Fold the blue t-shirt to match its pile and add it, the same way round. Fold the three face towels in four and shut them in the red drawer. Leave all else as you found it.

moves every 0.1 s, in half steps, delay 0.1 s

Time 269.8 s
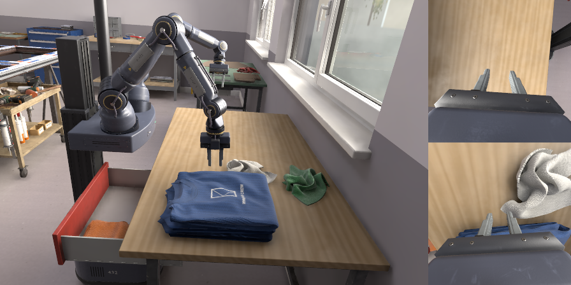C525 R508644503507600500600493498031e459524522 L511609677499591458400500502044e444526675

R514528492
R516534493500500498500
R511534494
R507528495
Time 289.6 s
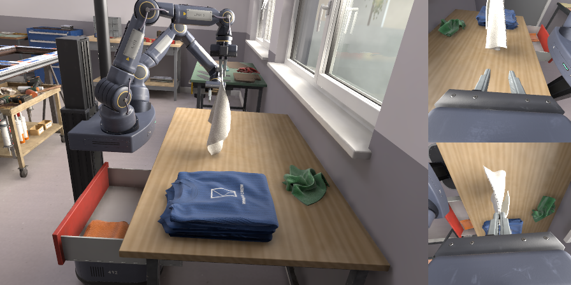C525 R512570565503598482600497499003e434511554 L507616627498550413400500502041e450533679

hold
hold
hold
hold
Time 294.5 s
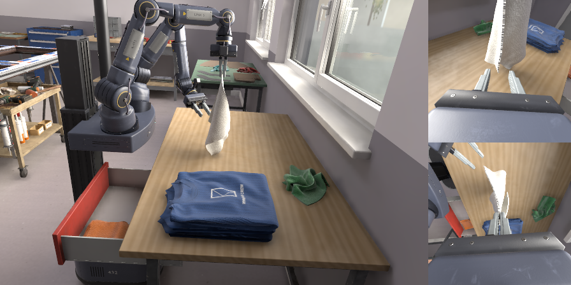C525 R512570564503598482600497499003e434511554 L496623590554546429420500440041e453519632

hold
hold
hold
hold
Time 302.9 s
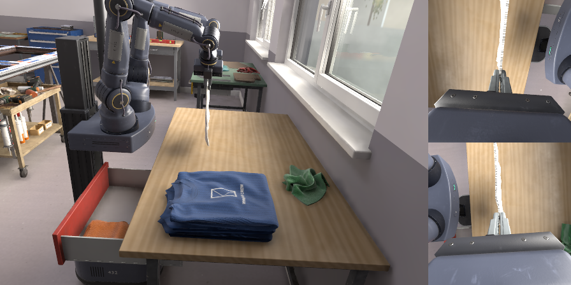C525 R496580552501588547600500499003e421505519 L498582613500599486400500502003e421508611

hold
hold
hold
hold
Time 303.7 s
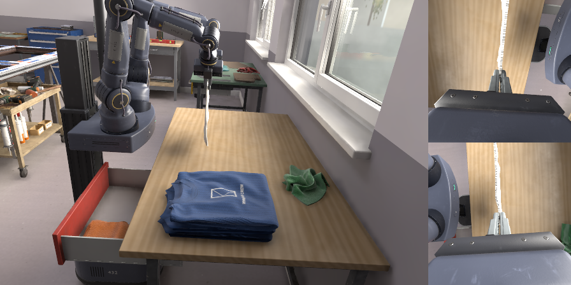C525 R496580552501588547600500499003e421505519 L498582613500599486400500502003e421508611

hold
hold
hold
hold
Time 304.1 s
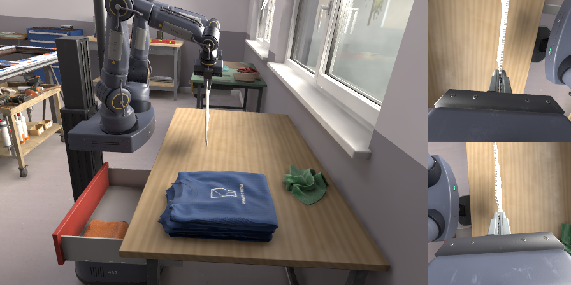C525 R496580552501588547600500499003e421505519 L498582613500599486400500502003e421508611

hold
hold
hold
hold
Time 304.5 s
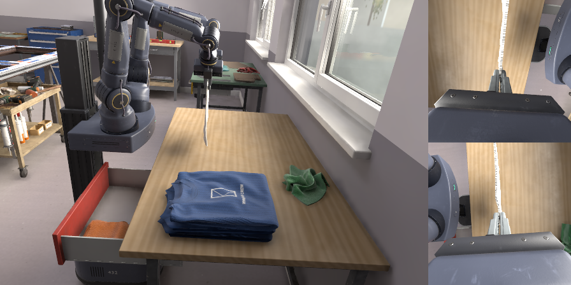C525 R496580552501588547600500499003e421505519 L498582613500599486400500502003e421508611

R498506502498500500500 L498504500
R498514502496500499500 L498512500
R498522502496500501500 L498520502
R496528501494500501500 L498526502e508504491
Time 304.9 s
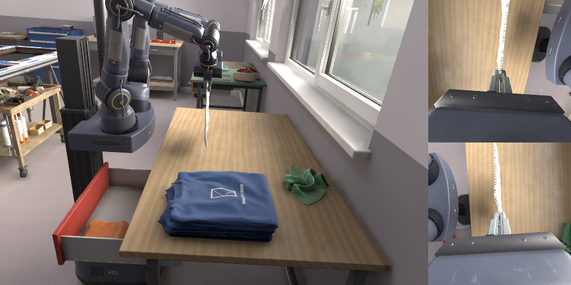C525 R496583552501589546600500499003e421505520 L498584613500599486400500502003e422508611

R498530502494500499500e509500518 L498528502e508506489
R498530500494500499500 L498526502e510506492
R502530500494500501500 L500526500
R506528499 L504526501500500502500
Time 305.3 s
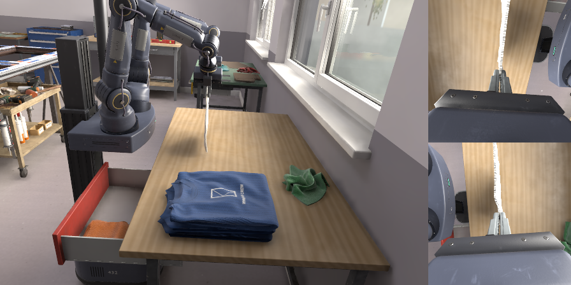C525 R497591552500591541600500499003e424506524 L498591613500599486400500502003e424509609

R518526501 L518524501
R528526501500500502500 L530522501500502502500
R535526500 L534522502
R538526501500500502500 L536524500500500502500
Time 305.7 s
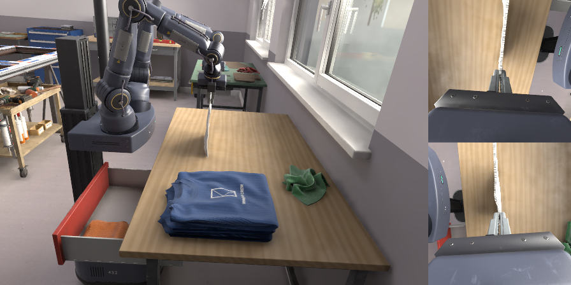C525 R501596552499591541600501499003e430507527 L503595613498599486400498502003e430511608

R541524499499498504500 L541524499499500504500e553528485
R543524500 L543526500499500504500
R545528500499500504500 L544530502499500504500
R540530501501500504500 L540530501499500504500
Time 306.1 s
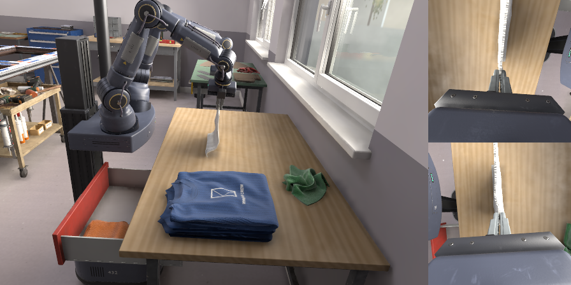C525 R511602551496591540600504500003e442511531 L512602613495599486400495502003e441517605

R538532501501500504500 L538532501
R536534500499500504500 L538534501500500502500
R535536500 L536536500499500504500
R535538500500498502500e548540515 L534538502501502504500e547544496
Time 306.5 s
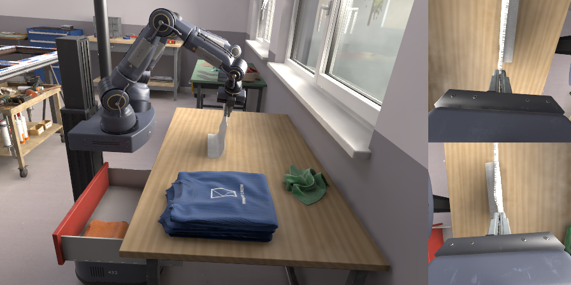C525 R520610551493591540600508500003e453519534 L521609613492599486400492502003e452524605

R533538500501498504500 L532538502501502504500e543544496
R533538500 L533538500e542542501
R535538500 L533538500e540542505
R535536500 L533538500e535542506
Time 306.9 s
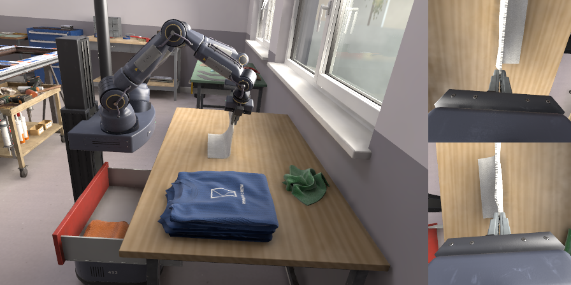C525 R528618551490591541599510501003e463527536 L529618613489599487401490503003e462533605

R533536500498502498500 L535538500e535544506
R530536501 L530538501498500498500
R524536500501502496500 L522538502499498494500
R516536499499502492500 L516536501499498492500
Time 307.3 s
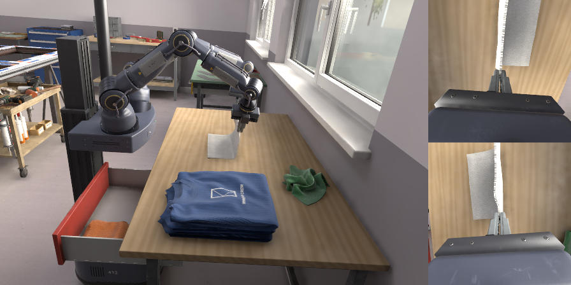C525 R535627551492591541600509500003e470535537 L537627613490599486400491503003e469542606

R506530499499502484500 L508530499500500486500
R500526502496504477500 L500526500500500478500
R482514501492506476500 L482514501501498474500
R461506501490506476500 L463506502501498474500e455452482
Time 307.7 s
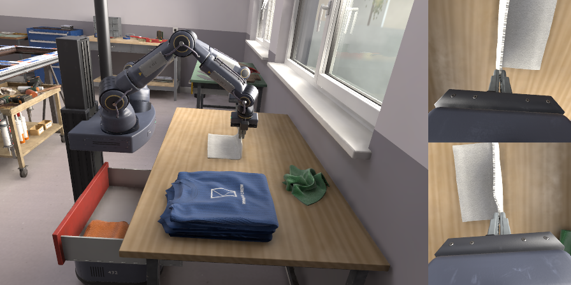C525 R537634551504592539600496497003e471536536 L538634612503599486400503502003e468542605

R453504500490504476500 L455504502500498476500e454452486
R455506500492504478500 L455506502500498478500e460458497
R459510501493504482500 L459512501500500480500e466464506
R463514502493504484500 L461514501501500484500
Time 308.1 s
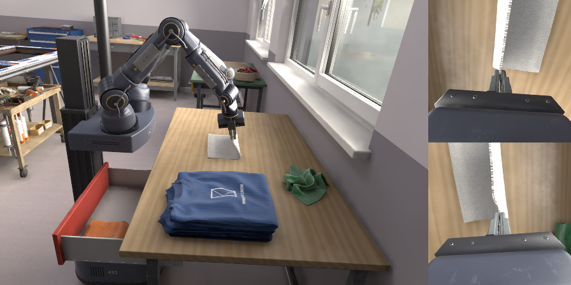C525 R528635551521592532598479495003e461525536 L529635613521597485402521500003e458531603

R463518502493504482500 L463518502501498484500
R464522500495504483500 L464520500499498484500
R470520499496502487500 L469518501500498486500
R480512500496502491500 L479514502500500490500
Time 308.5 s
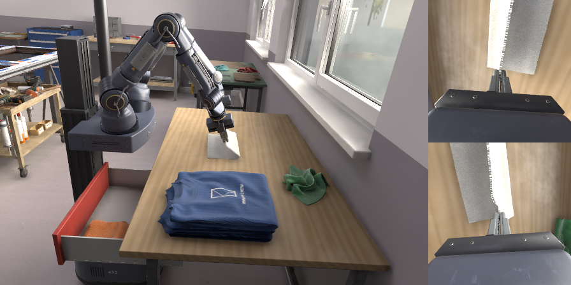C525 R520640551533590528594468493003e457522531 L521640613532593486406533499003e454525608

R490506500 L487508502
hold
hold
hold
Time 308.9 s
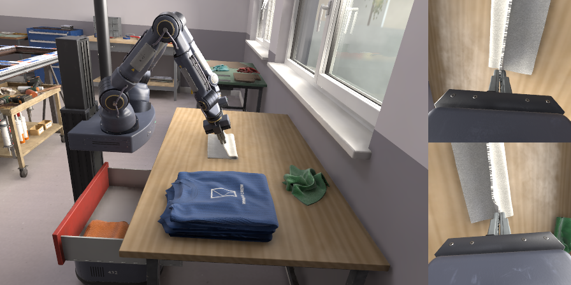C525 R518641551536590526593465493003e457522528 L519641613535592485407536499003e454523613

hold
hold
hold
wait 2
R490504500499500496500 L492504501501498496500
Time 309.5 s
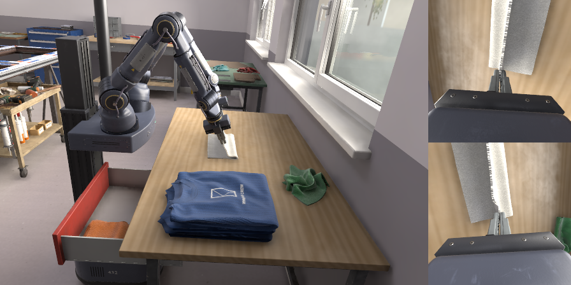C525 R518641551535590526593465493003e457522528 L519641613535592485407536499003e454523613

R482512501497500493500 L484512499501498494500
R478516500497502493500 L476516500499500492500
R476518500497502493500 L473520501499500492500
R475520502496502491500 L471524501499500494500
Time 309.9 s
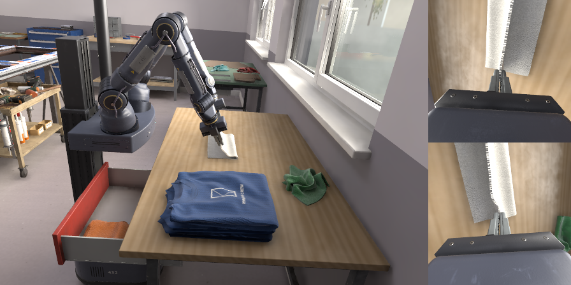C525 R514645551540589524592461493003e458523521 L515645613540591486408540499003e456522626

R478518500496502491500e513528437 L476520500499500494500
R480518498497502491500e515532440 L482512501499500492500
R480520498497500491500e515534450 L482514499500500490500
R480522498497500493500e518536458 L482520497499500492500
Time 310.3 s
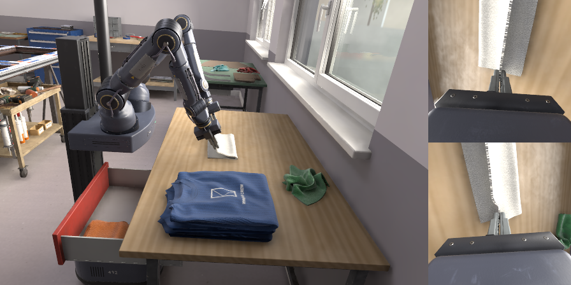C525 R510648551545587521589456493003e460528511 L511649613544589486410544499003e460526647

R482524499497502493500e520536467 L484522497499500494500
R484522499499502494500e519536473 L484522497499500494500
R486518500499502496500e516530478 L486520500499500494500
R490512500499500496500e513522486 L492514501
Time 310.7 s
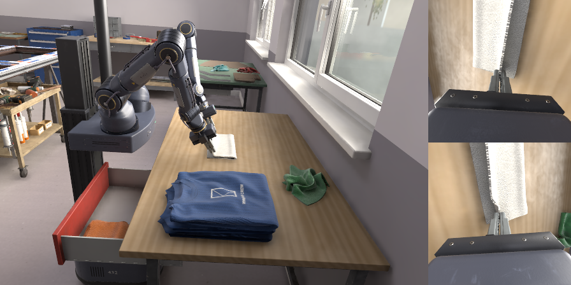C525 R507654551549585519587452493003e463535503 L508654613548587486413548499003e465534656

R494508501 L496508499500500498500
L498502500500498498500
hold
hold
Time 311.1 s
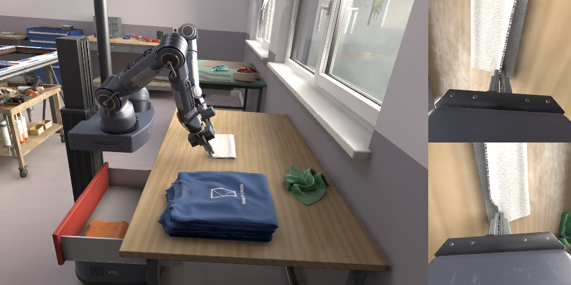C525 R506655551550585519587450494003e465538501 L508655613550586486413550498003e467537659

R494498499499500504511 L494498501499502504510
R490498498498500510523 L488498500500502512523
R482498499497500518500 L480498500501502518500
R474498499496498524527 L473498501502502523527
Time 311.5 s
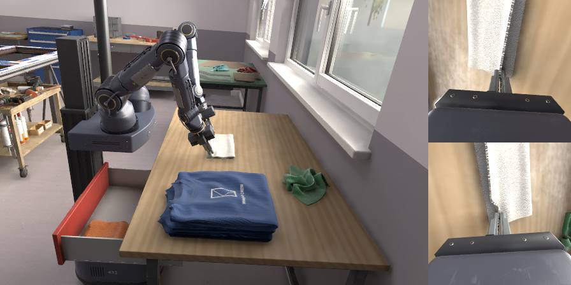C525 R505655551545587518589455494004e464536503 L506655613544589486410544499010e466535657

R473496501496498522500 L469498503502500523500
R478496500499500518500 L476496500499500518500
R478500500499498518500 L476504498499502516500
R480498500497498516503 L478500500499502516503
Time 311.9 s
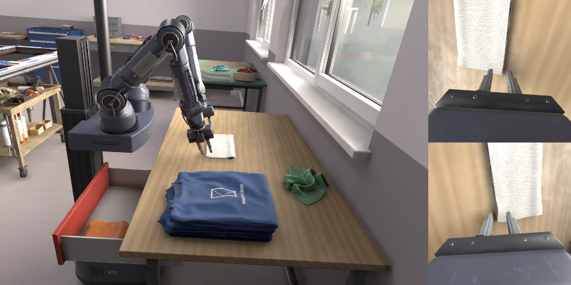C525 R500655551531594517595470495030e462528518 L500655613530594485405530499030e462527641

R484484501497506516500 L486478508500500514500
R487468502499516518503 L489458518498500514503e457488397
R492454509499524518500 L486450530498502514500e462486449
R492450509499526518500 L488444534496502513500e465482480
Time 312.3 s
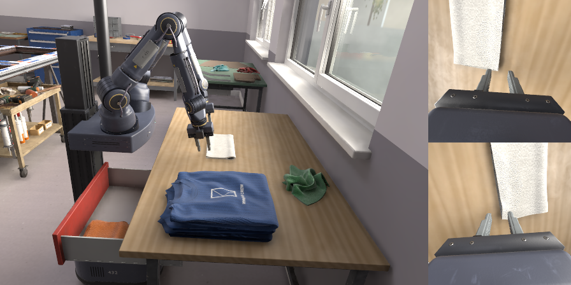C525 R497650552519597515598482489036e456522544 L497650615519597484402519500036e455523614

R496456511500528514500 L491446539496500511500
R503462517498532510500 L494452546494500509500
R512466526499534508500 L498456555495502507500
R518470536499534508503 L504458560495502505503
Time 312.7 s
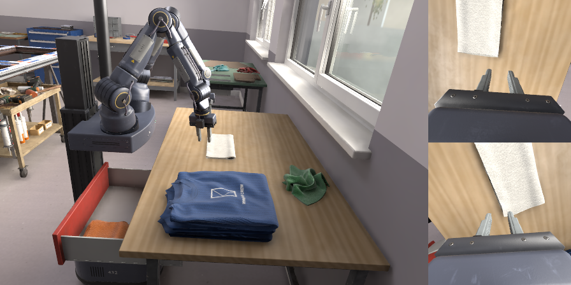C525 R497641555513598511594491467036e446520563 L496638624511597480401512500036e448518614

R521476540499534508500 L507460562493500505500e502494535
R522480545499534508500 L509462565493500505504e508498534
R522486547499536506500 L511464565495502505500e510500534
R520494546499536506500 L509464561495502503500e510502534
